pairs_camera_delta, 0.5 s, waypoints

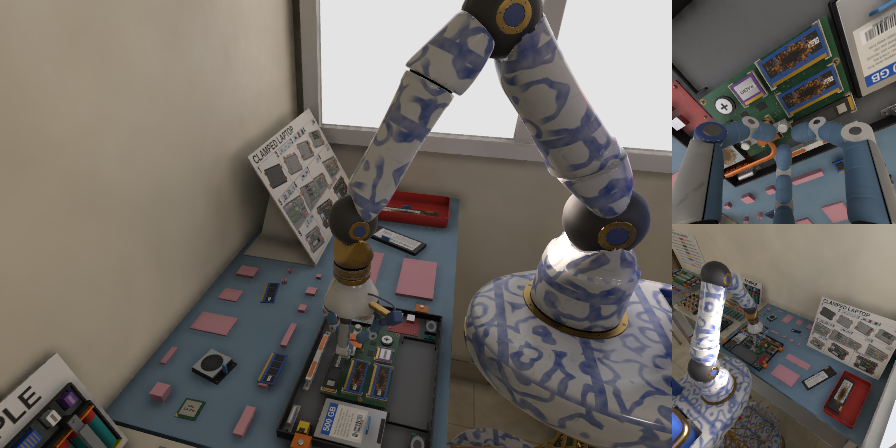R 26 212 760, 0 87 49, -97 13 -22, 19, tips 0 -18 132, 15 9 132, -15 9 133. Base. Camera 1401, 0 -87 -50

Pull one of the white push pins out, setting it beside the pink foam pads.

position x=+1 y=+19 z=+12 grip=+1 thumb thumb_x=+0 thumb_y=+0 thumb_z=+0 index index_x=+0 index_y=+0 index_z=+0 middle middle_x=+0 middle_y=+0 middle_z=+0 | base forward=+0 left=+0 turn_left=+0.0
